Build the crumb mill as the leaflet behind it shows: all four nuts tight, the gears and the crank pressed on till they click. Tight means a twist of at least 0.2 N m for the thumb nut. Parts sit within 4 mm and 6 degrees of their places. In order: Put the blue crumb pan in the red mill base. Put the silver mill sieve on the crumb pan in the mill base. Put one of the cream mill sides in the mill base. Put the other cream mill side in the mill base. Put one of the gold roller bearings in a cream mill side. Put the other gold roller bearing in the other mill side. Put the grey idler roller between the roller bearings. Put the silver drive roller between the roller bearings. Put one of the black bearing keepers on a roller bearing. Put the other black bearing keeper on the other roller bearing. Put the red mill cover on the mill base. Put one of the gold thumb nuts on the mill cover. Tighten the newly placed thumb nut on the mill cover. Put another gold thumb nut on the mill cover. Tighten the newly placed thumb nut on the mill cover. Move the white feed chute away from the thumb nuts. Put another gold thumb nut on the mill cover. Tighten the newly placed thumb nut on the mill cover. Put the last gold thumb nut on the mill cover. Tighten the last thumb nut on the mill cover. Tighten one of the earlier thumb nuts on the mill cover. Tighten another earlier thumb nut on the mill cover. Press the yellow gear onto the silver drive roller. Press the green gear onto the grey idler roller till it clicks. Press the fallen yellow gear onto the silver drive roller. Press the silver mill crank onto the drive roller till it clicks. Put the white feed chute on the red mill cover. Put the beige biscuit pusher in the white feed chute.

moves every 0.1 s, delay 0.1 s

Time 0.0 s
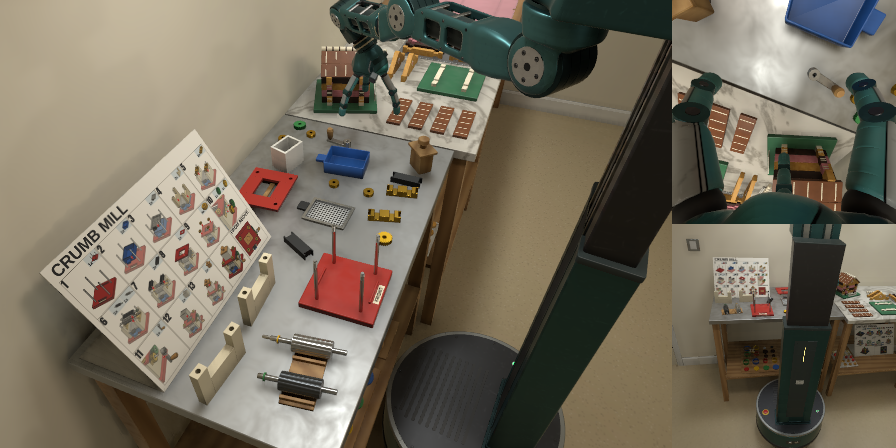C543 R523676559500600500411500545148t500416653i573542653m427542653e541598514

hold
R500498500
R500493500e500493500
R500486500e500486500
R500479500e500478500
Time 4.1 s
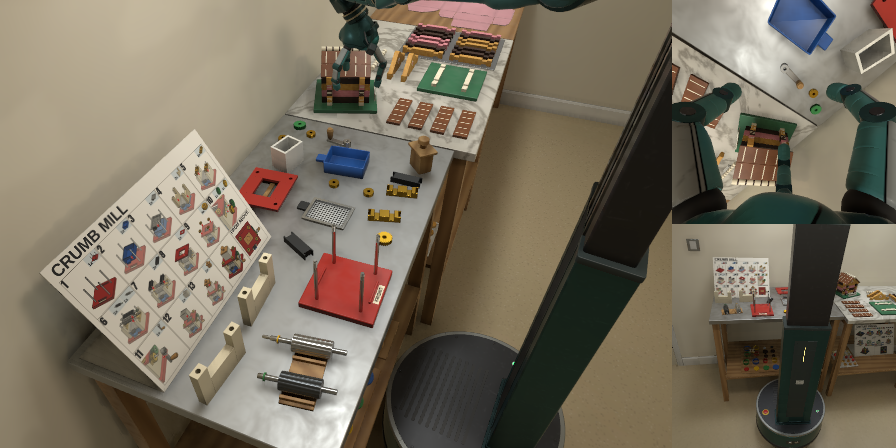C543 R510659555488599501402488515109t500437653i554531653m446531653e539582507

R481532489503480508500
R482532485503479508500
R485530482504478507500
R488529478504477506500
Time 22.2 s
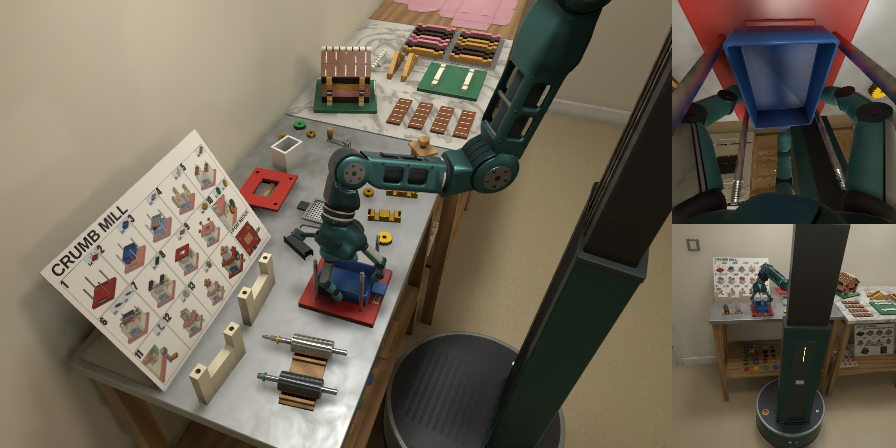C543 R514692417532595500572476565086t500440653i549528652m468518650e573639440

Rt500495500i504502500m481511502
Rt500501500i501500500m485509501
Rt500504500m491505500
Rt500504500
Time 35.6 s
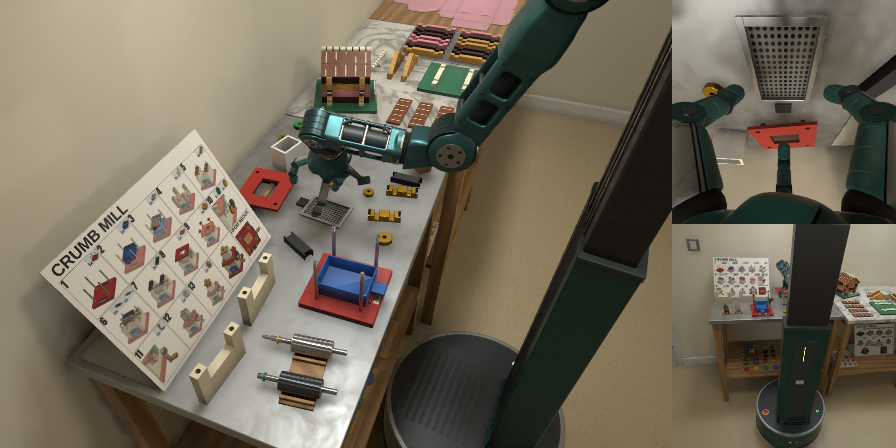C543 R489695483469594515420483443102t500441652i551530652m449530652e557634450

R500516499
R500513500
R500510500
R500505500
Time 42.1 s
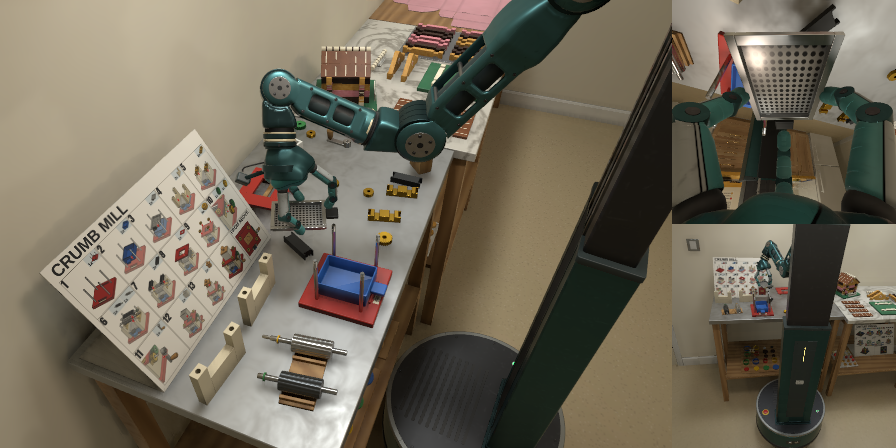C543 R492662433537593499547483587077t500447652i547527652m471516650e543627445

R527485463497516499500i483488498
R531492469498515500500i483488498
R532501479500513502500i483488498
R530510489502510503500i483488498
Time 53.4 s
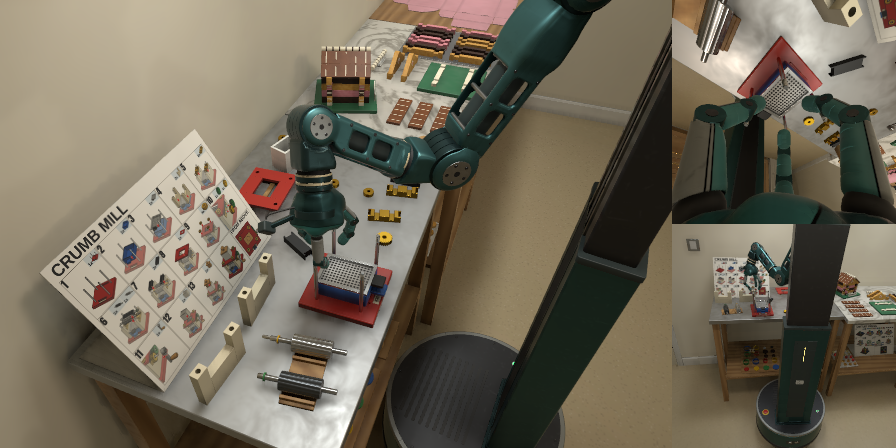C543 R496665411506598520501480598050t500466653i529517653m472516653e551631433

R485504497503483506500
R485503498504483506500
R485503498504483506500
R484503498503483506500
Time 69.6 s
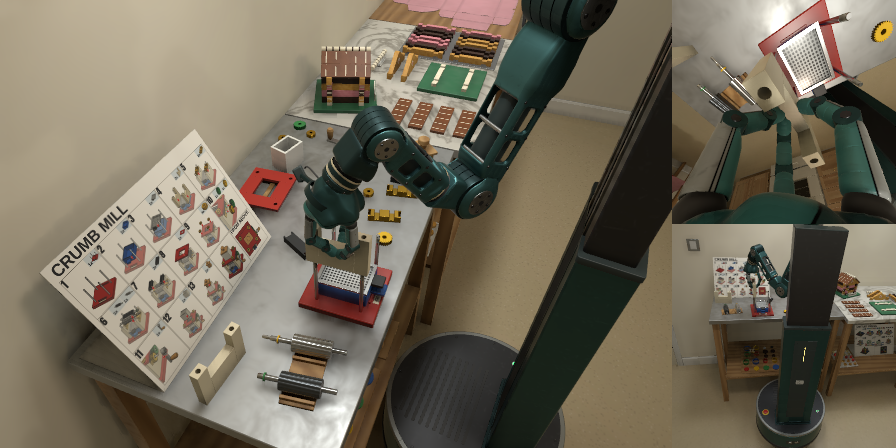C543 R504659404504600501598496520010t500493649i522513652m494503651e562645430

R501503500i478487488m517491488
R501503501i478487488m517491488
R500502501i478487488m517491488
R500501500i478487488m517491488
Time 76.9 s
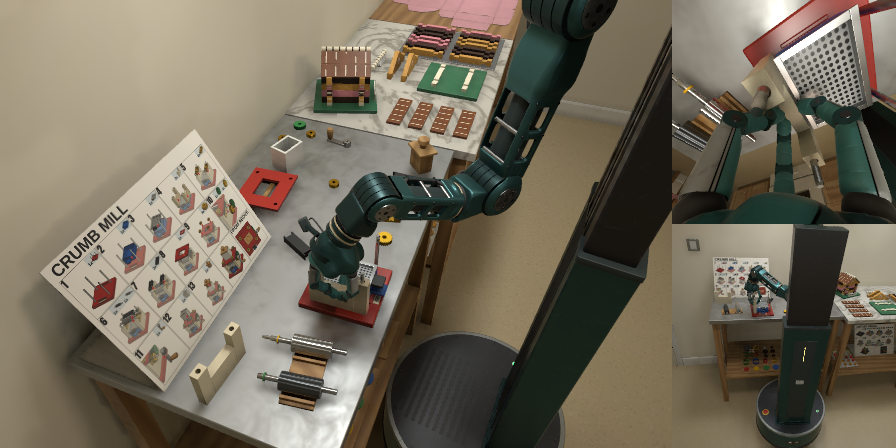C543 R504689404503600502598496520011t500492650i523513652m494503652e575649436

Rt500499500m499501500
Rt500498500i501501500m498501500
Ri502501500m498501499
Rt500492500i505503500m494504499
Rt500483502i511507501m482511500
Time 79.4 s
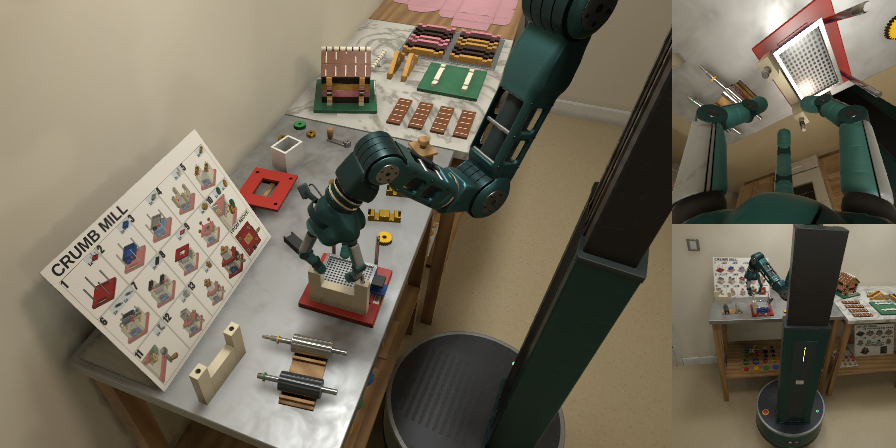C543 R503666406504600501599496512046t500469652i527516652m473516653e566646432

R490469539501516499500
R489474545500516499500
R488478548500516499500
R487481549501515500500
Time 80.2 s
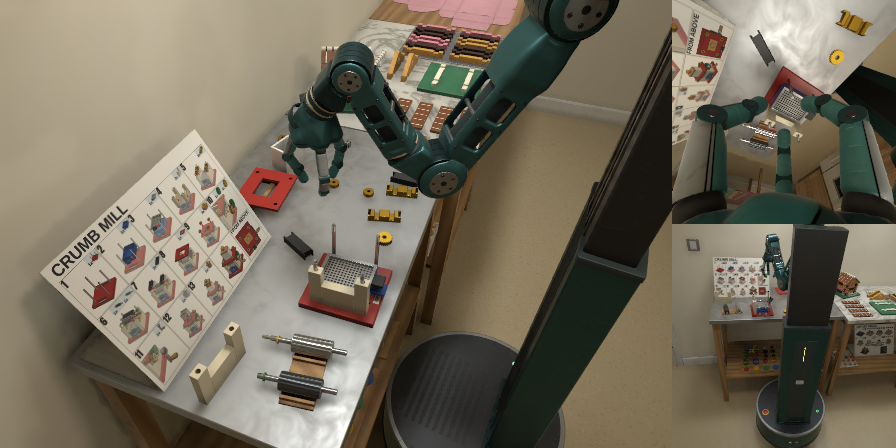C543 R492646448504600499593496464046t500469652i527516652m473516653e547640443

R486493551500514500500
R486495551500514500500
R487497552501515500500
R487499551501515500500
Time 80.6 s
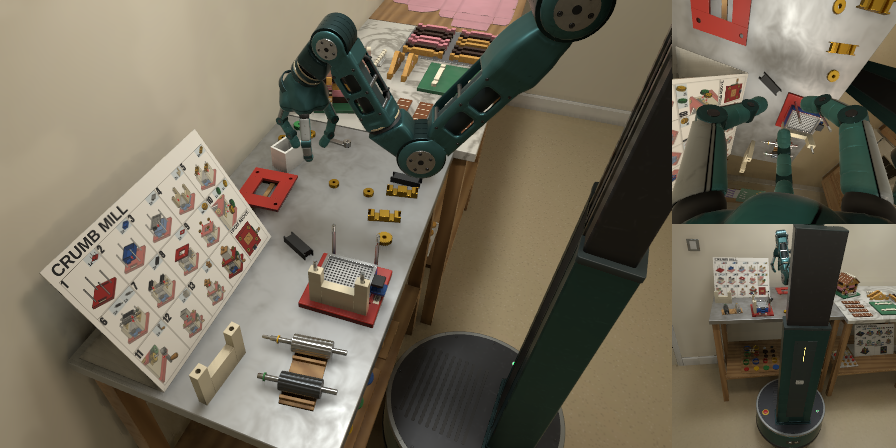C543 R487644468504600498585495447046t500469652i527516652m473516653e541635453

R488501547501514500500
R489504543501514501500
R490507537501514501500
R492509531501513500500
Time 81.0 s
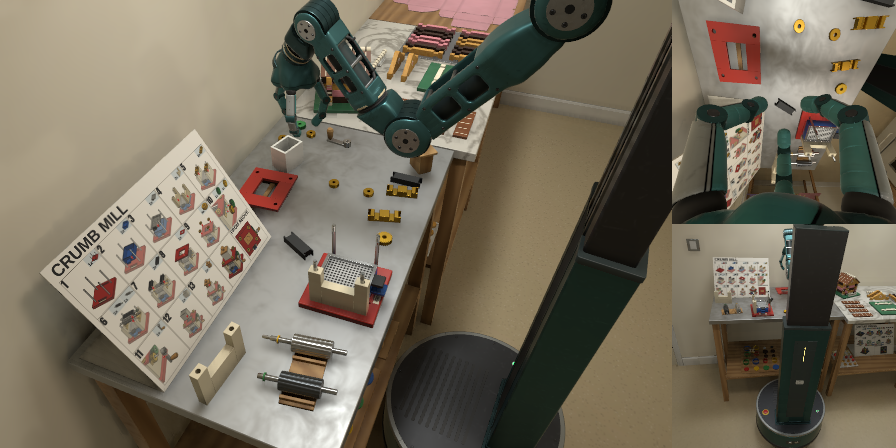C543 R482645488504600497571495430046t500469652i527516652m473516653e538631462

R494511523501511500500
R496513516501510501500
R497512508501508501500
R499510504501506500500
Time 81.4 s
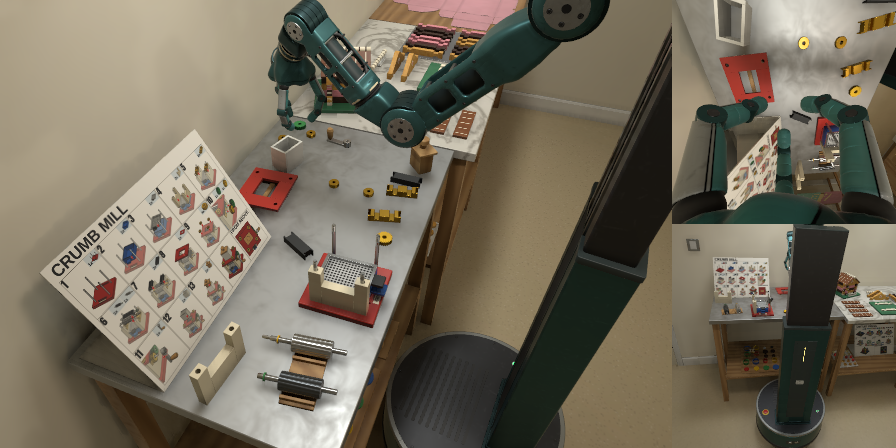C543 R479650497503600497558495419046t500469652i527516652m473516653e537630464

R500506501
R500502500500501500500
hold
hold
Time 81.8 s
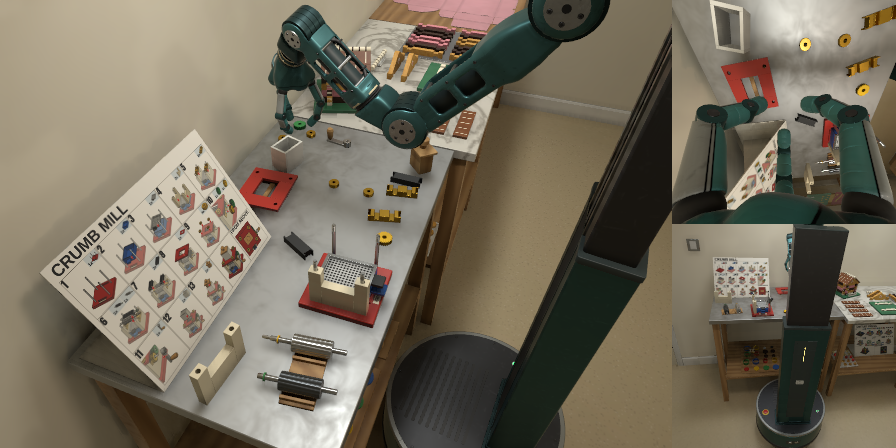C543 R479652498503600497555496417046t500469652i527516652m473516653e538630464

B499500500
B490500500
B475500500
B462500500
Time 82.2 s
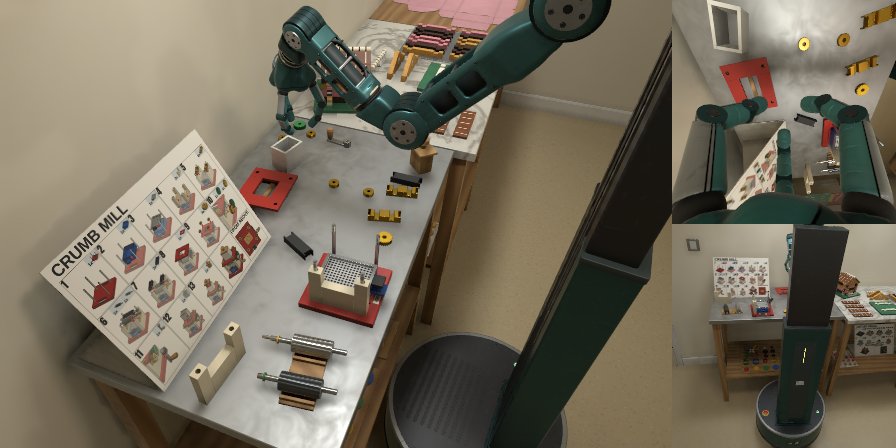C543 R484653495504600497555495417046t500469652i527516652m473516653e542630462

B457500500
B462500500
B475500500
B491500501
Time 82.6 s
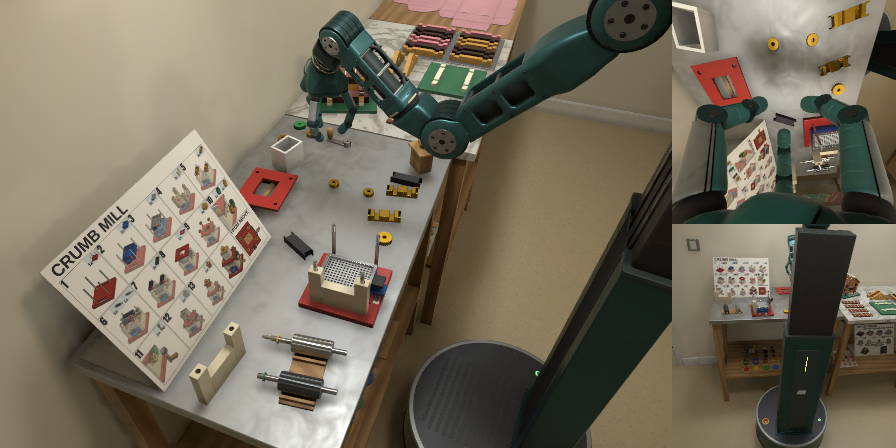C543 R499651488502600498555497417046t500469652i527516652m473516653e556630455

B500500505
B502500511
B500500518
B500500525
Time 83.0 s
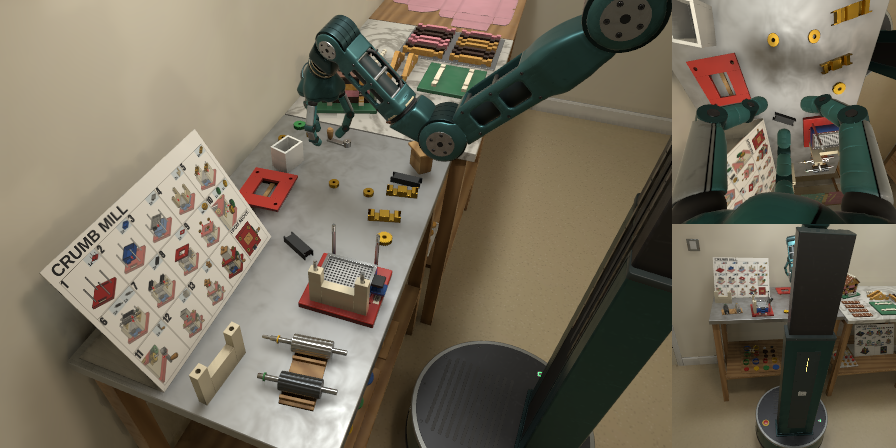C543 R494653484504600497558495419046t500469652i527516652m473516653e555630453

B500500531
R501499498 B500500537
B500500542
R497502501 B500500548
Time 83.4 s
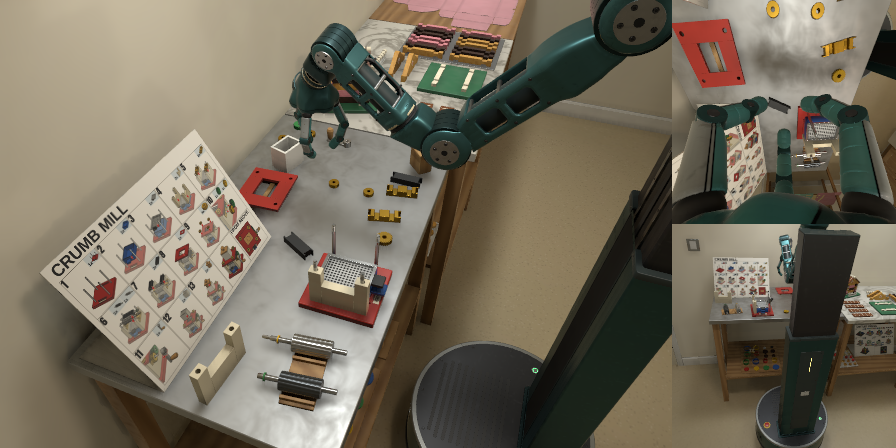C543 R490652470504600498566496425046t500469652i527516652m473516653e553630445

B500500553
B500500558
R502498498 B500500563
B500500567
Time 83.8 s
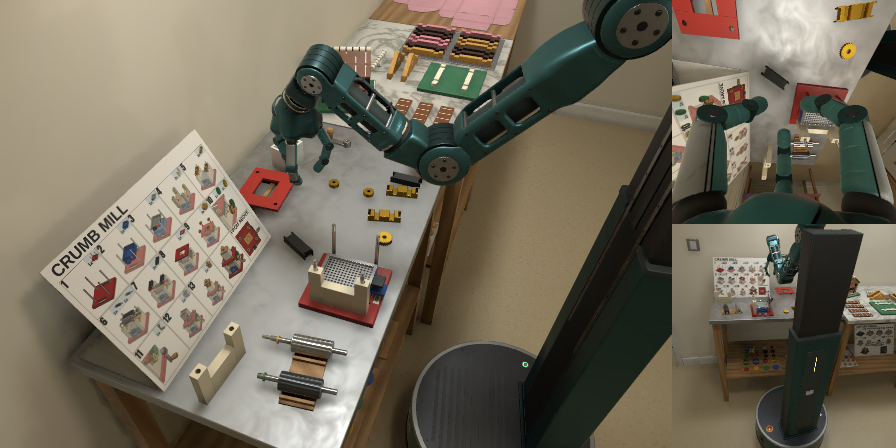C543 R484652446504600498578496438046t500469652i527516652m473516653e550630432

B500500571
R499501500 B500500574
B500500577
B500500579
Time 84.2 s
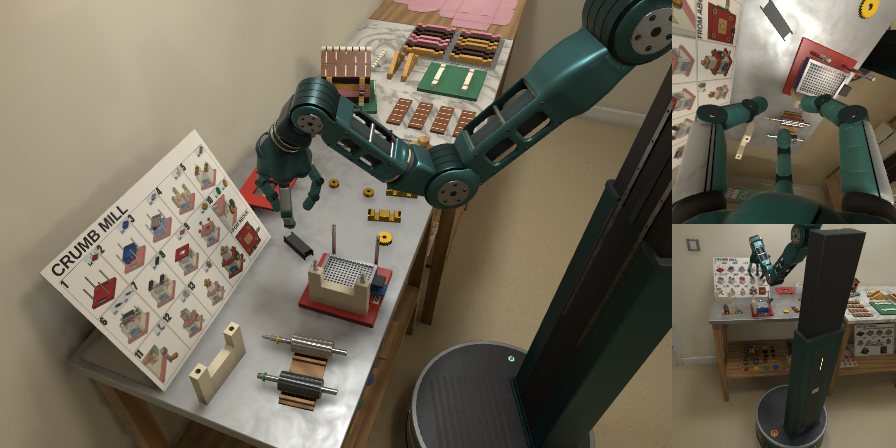C543 R483652414505600499590496457046t500469652i527516652m473516653e551630415

B500500582
B500500584
B500500584
B500500585
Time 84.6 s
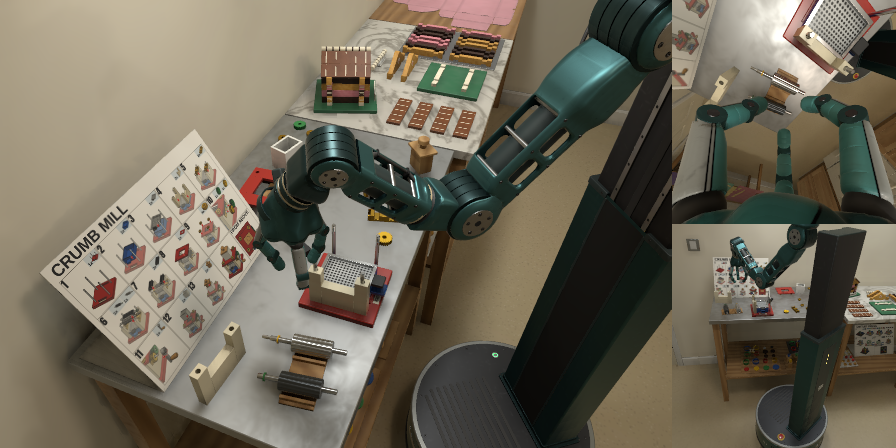C543 R490652379504600500598496480046t500469652i527516652m473516653e555630397

R500500500 B500500585
B500500584
B500500583
B500500582
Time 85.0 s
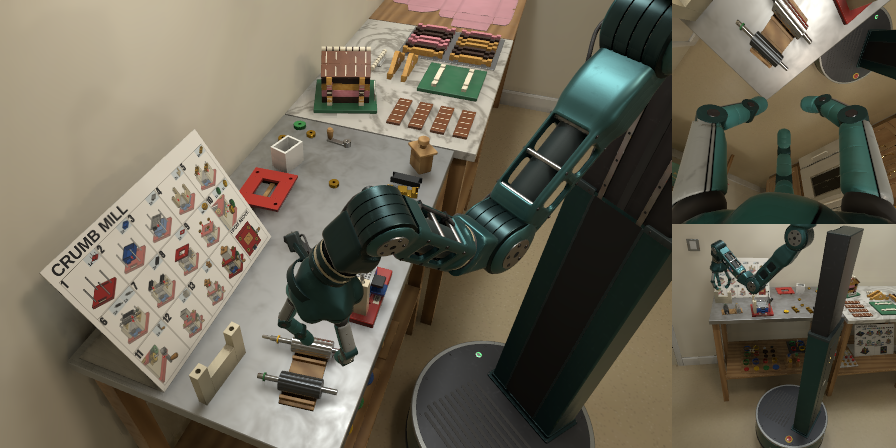C543 R506652346504600502600496506046t500469652i527516652m473516653e565630380

B500500580
B500500577
B500500574
B500500570
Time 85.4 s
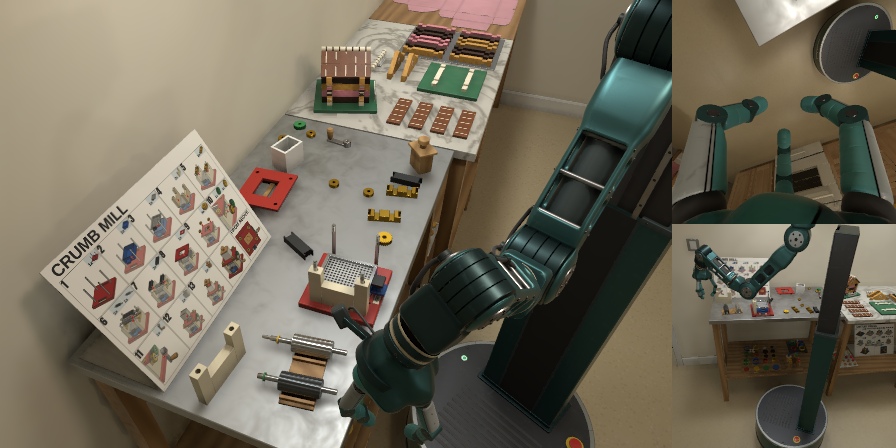C543 R528652321504600503596496529046t500469652i527516652m473516653e577630367

B500500567
B500500563
B500500558
R499500501 B500500552
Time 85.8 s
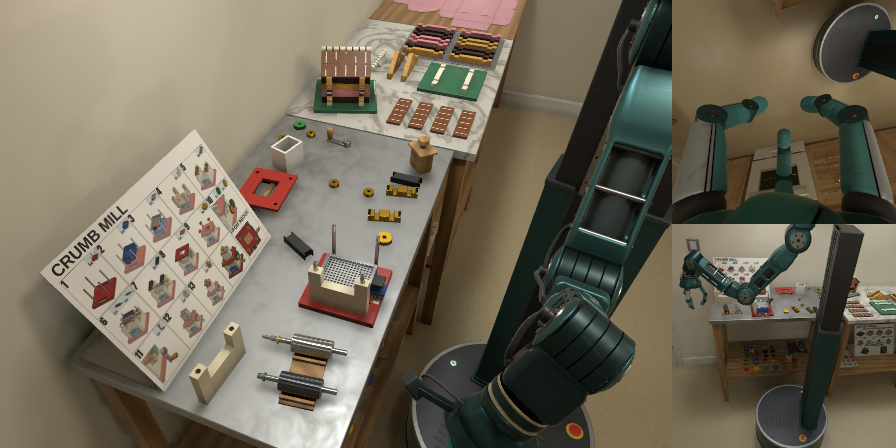C543 R550652304503600503588496547046t500469652i527516652m473516653e589630359

B500500547
B500500542
B500500536
B500500529
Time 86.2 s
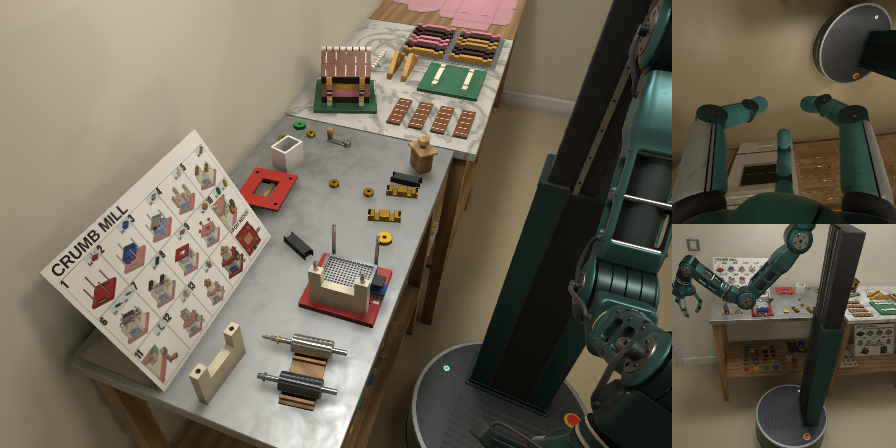C543 R567652295503600504581496559046t500469652i527516652m473516653e598630355

R499500500 B500500523
B500500517
R499500501 B500500511
R499500501
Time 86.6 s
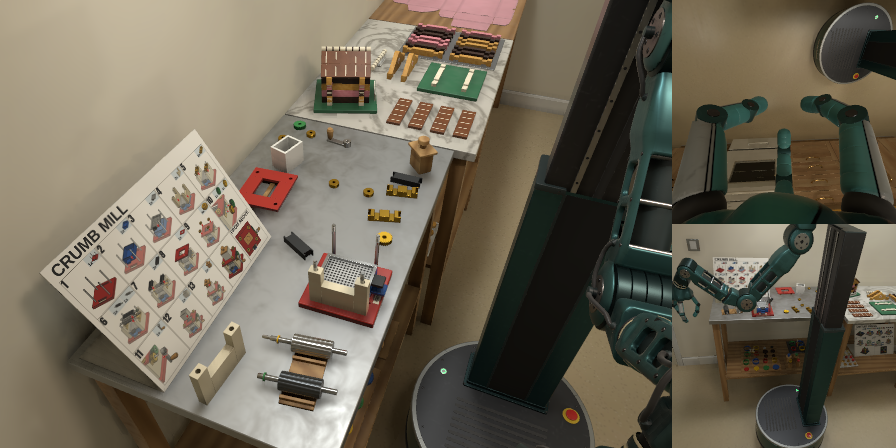C543 R573652292502600504578496562046t500469652i527516652m473516653e601630354

B505500500
B514500499
B525500500
B534500500
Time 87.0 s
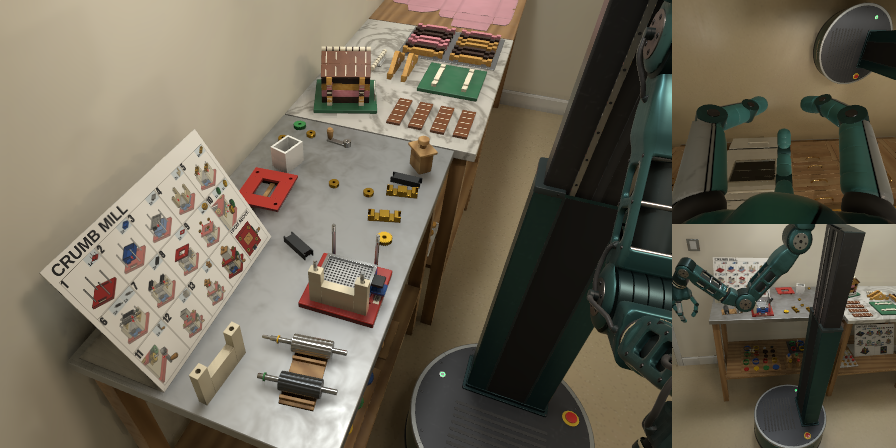C543 R571652288502600503578496563046t500469652i527516652m473516653e599630349

B543500500
B550500499
B557500500
B562500500
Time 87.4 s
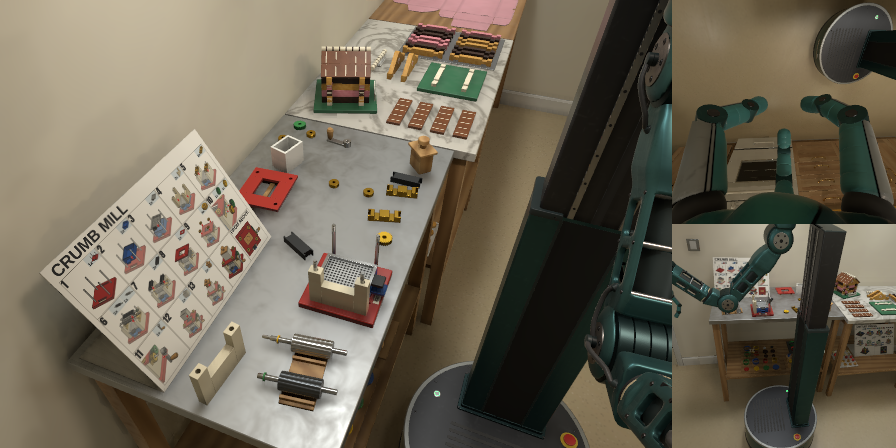C543 R563652268503600503578496562046t500469652i527516652m473516653e592630329

B565500500
B567500500
B568500500
B566500500
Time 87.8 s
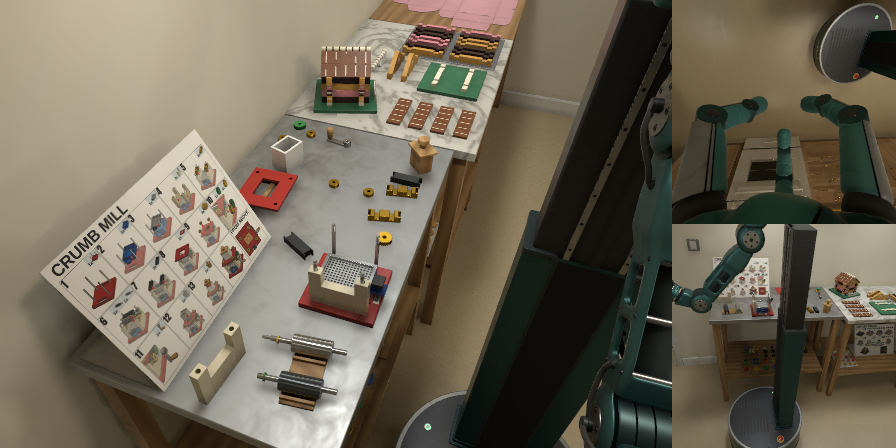C543 R552652240503600504578496562046t500469652i527516652m473516653e581630302

B564500500
B560500500
B554500500
B547500500
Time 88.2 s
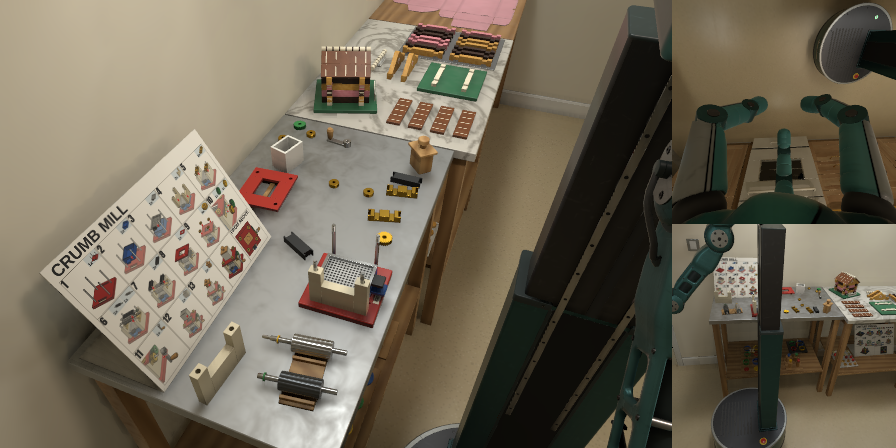C543 R543653215503600504578495562046t500469652i527516652m473516653e571630277

B539500500
B530500500
B520500500
B510500500
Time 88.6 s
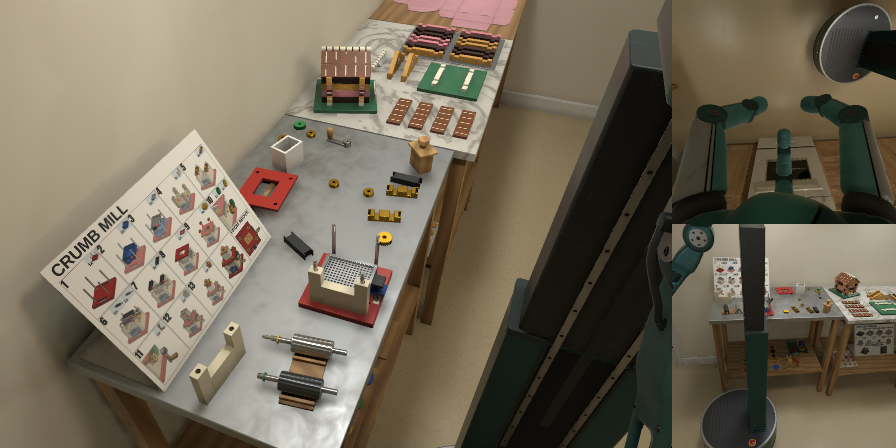C543 R538653202503600504578495562046t500469652i527516652m473516653e566630264

B503500498
B500500493
B499500486
B499500479
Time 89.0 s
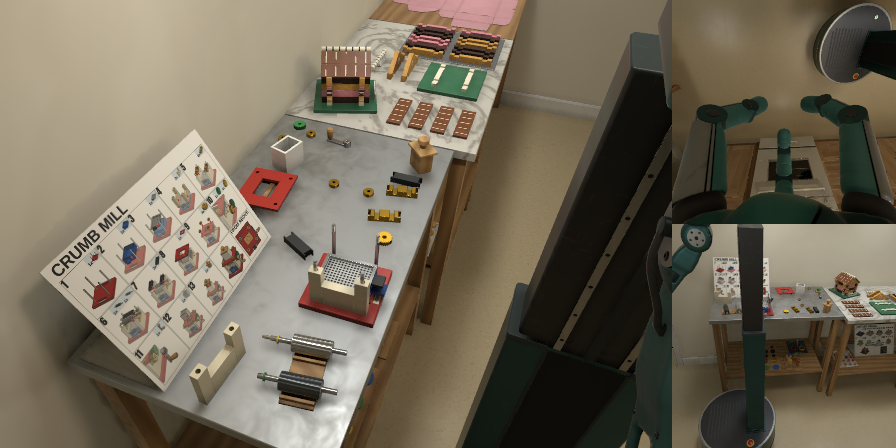C543 R535652204503600504579496561046t500469652i527516652m473516653e565630264

B500500472
R498500499 B500500466
B500500460
B500500454
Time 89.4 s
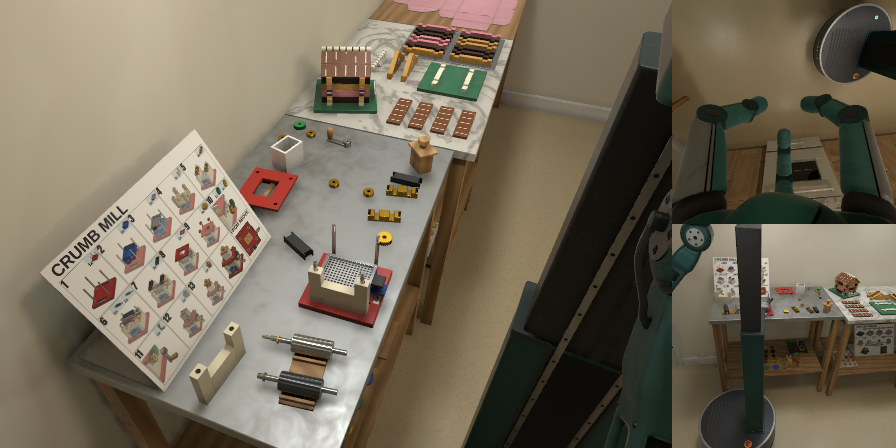C543 R522652209503600503585496553046t500469652i527516652m473516653e558630267

B500500448
R500500501 B500500443
B500500438
B500500434
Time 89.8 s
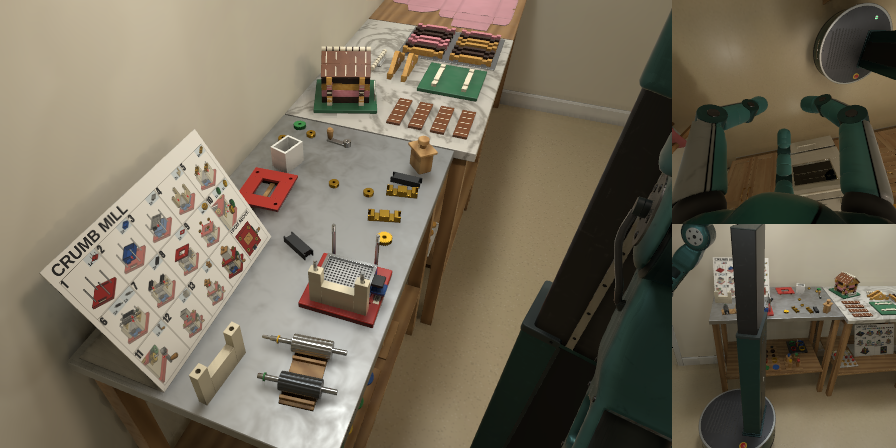C543 R502652223504600503593496538046t500469652i527516652m473516653e547630274

R499500501 B500500430
B500500426
B500500423
B500500421
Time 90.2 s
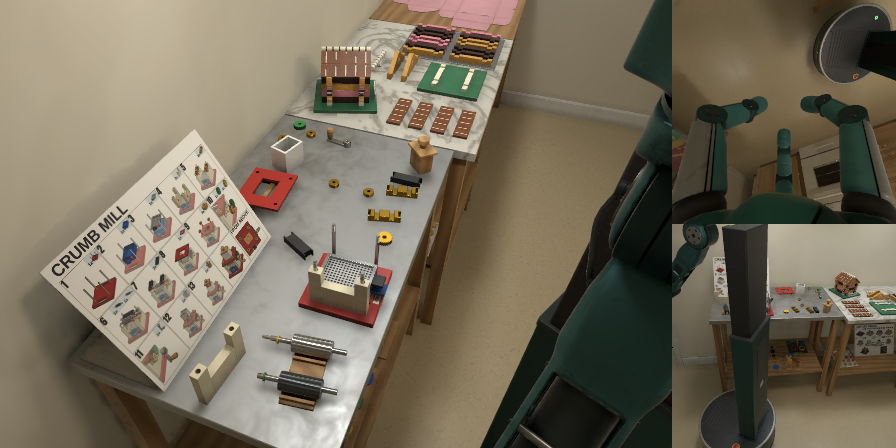C543 R476652249504600502599496513046t500469652i527516652m473516653e534630285

B500500418
B500500416
B500500416
B500500416
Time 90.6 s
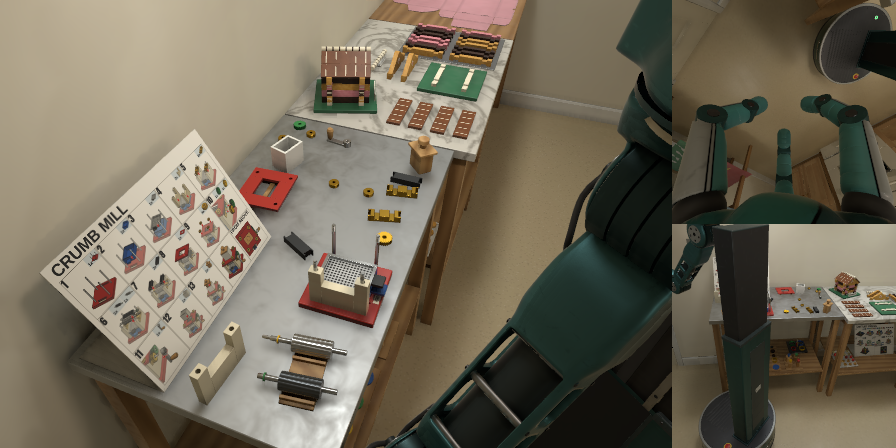C543 R458652280505600501599496488046t500469652i527516652m473516653e523630300

B500500416
B500500416
B500500418
B500500419
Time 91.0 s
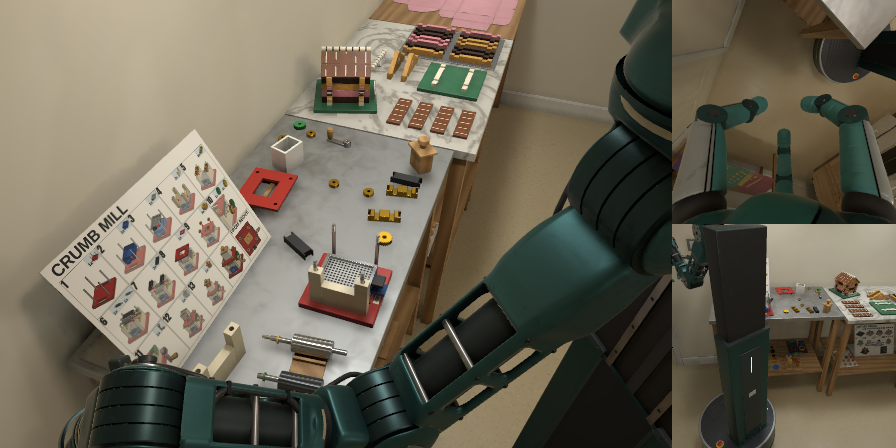C543 R449652310505600500594496466046t500469652i527516652m473516653e517630318

B500500421
B500500425
B500500429
B500500433
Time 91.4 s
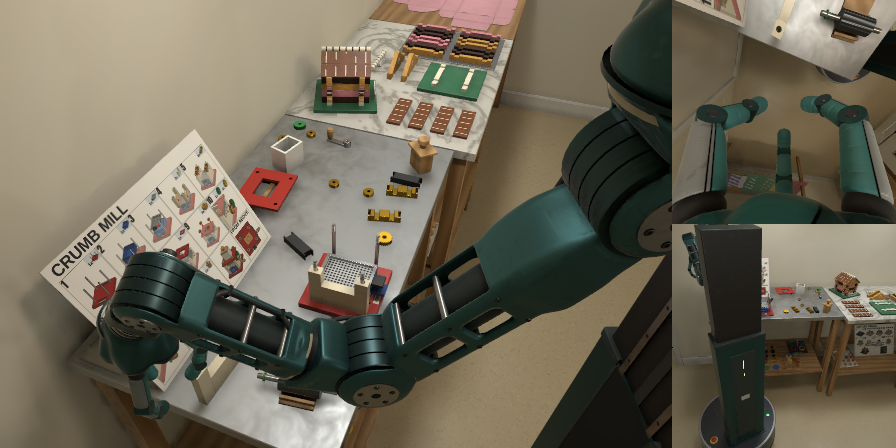C543 R447652343504600499584496446046t500469652i527516652m473516653e515630335

B500500437
B500500442
R500500499 B500500447
B500500452
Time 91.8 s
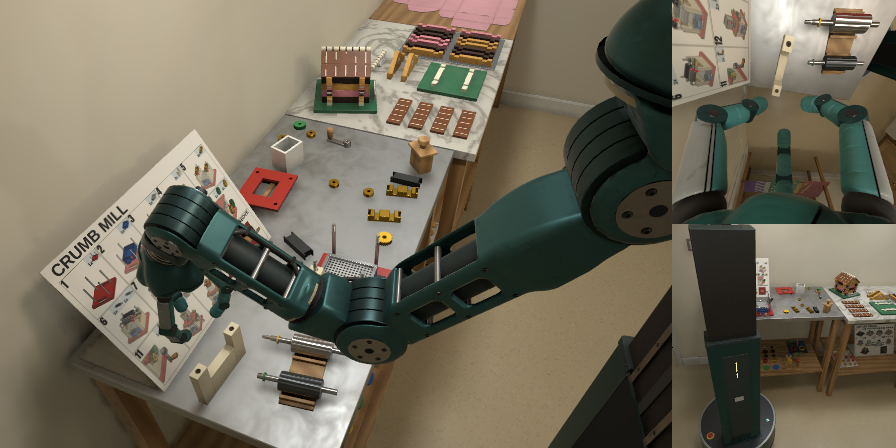C543 R451652368504600498573496432046t500469652i527516652m473516653e516630348

B500500458
B500500465
B500500471
R500500499 B500500478
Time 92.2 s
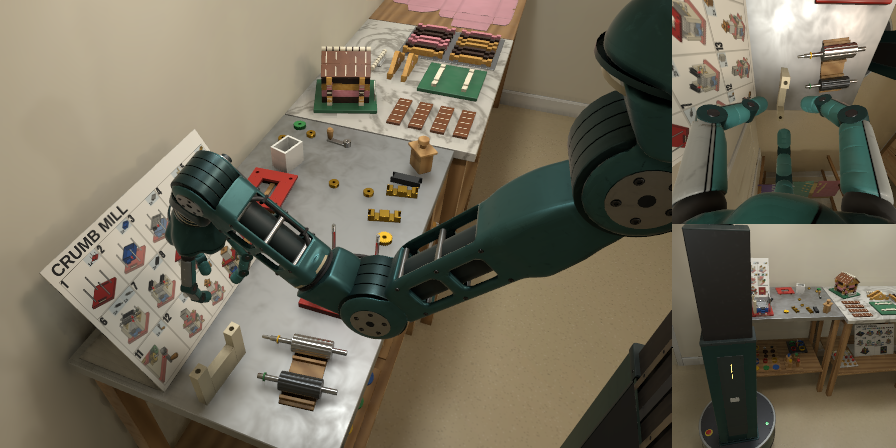C543 R456652383504600497565496424046t500469652i527516652m473516653e518630356

B500500484
R499500499 B500500491
B503500497
B514500500
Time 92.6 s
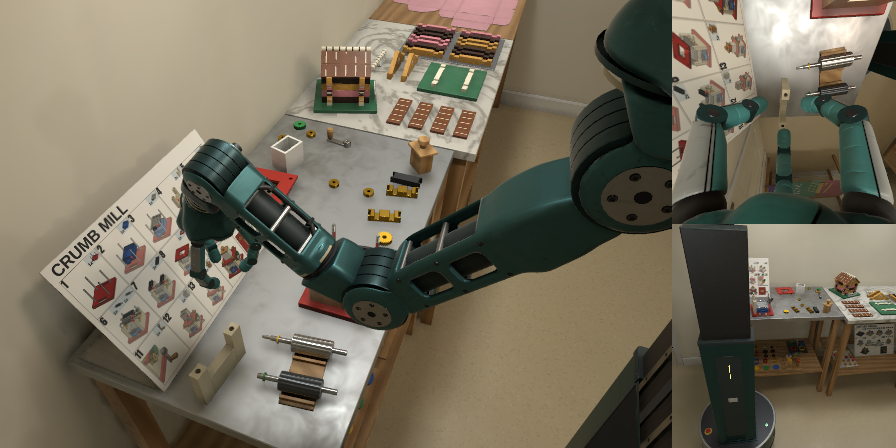C543 R457652388504600497562496422046t500469652i527516652m473516653e518630359

R499500500 B528500501
B535500501
B532500500
B519500500
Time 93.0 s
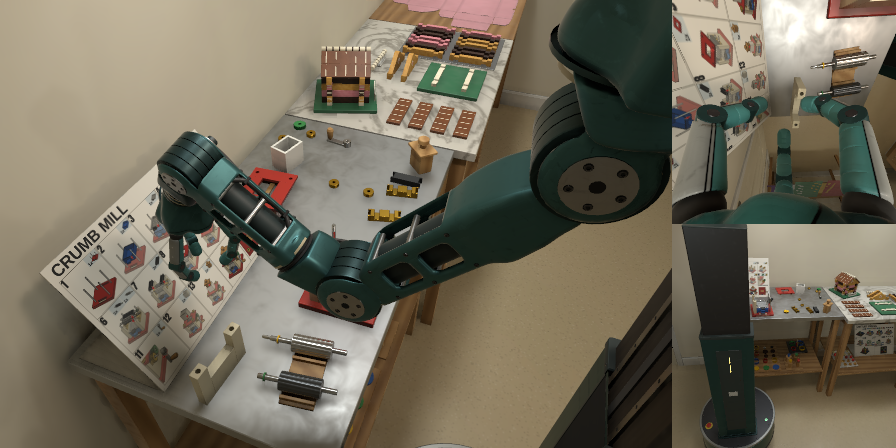C543 R444653392504600497562495422046t500469652i527516652m473516653e506630363

hold
hold
hold
hold
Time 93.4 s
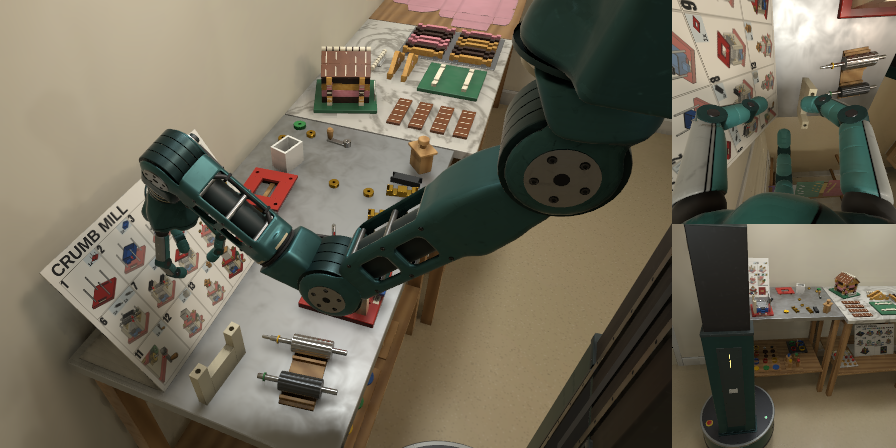C543 R445651392503600498562496422046t500469652i527516652m473516653e505630364

hold
hold
hold
hold
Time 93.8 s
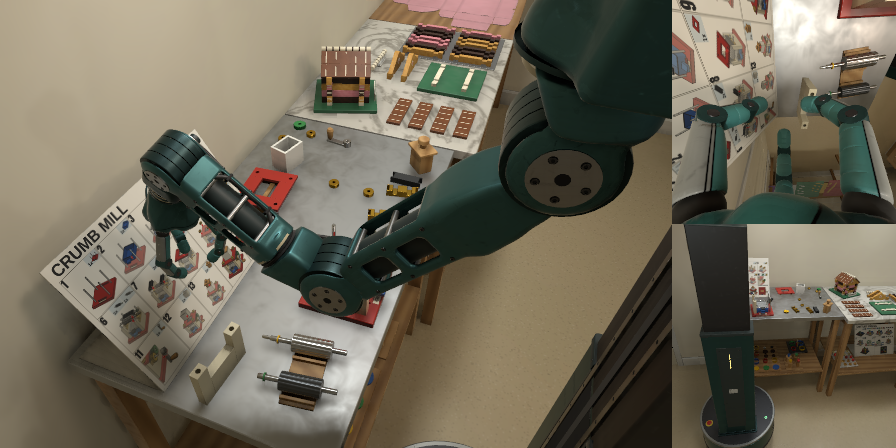C543 R442653393504600497562495422046t500469652i527516652m473516653e505630364

hold
hold
hold
hold
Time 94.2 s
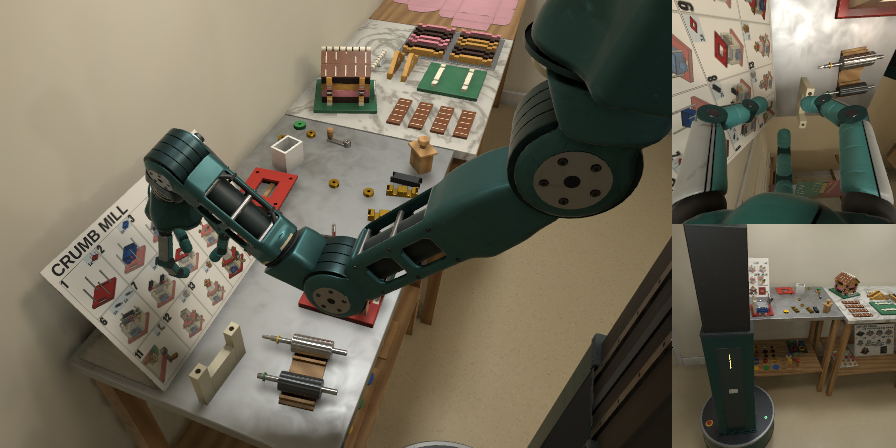C543 R443652393504600497562496422046t500469652i527516652m473516653e505630364

hold
hold
R502498499500499500500t500499500i501500500m499500500
R503497494500496500500t500498500i502501500m498501500
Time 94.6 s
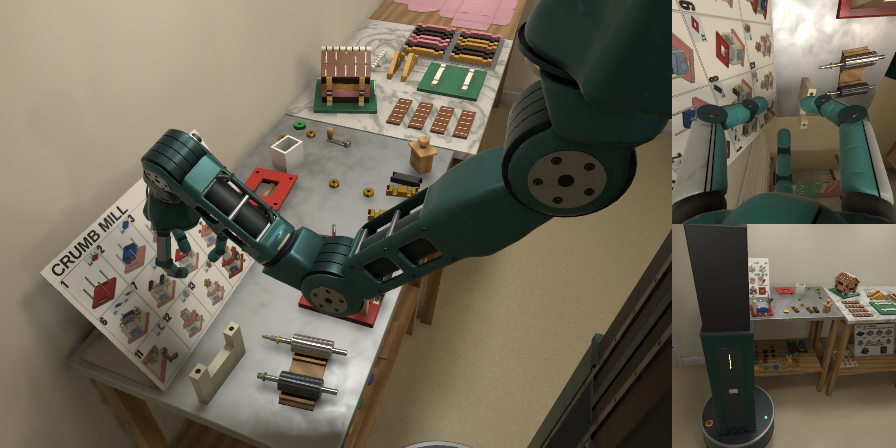C543 R444652393504600497563496422046t500469652i527516652m473516653e505630364

R504497489501492501500
R507506482501489501500
R509516476500489501500
R511526472500489501500
